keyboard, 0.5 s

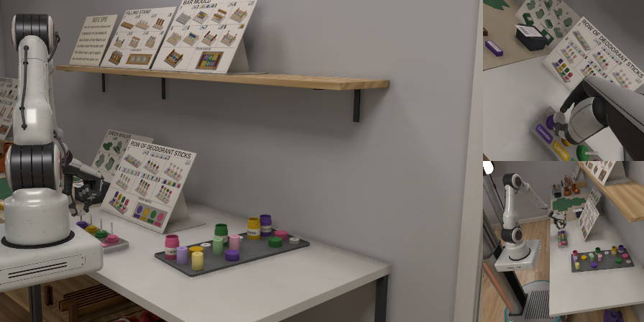R -540 538 1937, 1 100 1, 55 -1 83, 16, tips 21 39 176, 22 91 178, 9 62 102, -14 58 90, -30 56 82. Base. Camera 626, 0 19 98, 100 -1 0

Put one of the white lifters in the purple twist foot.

> f23 x2
